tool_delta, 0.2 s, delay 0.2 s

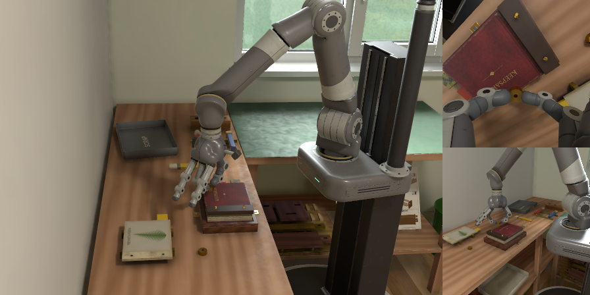R -8 814 1455, 1 100 0, -57 0 -82, 16, tips 0 -21 158, 30 127 155, 0 18 160, -30 126 155. Base. Camera 913, 1 42 91, 100 -3 0

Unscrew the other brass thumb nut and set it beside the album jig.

R454502500499500592485t500517490i500499500m500471481r500500500 B500500500
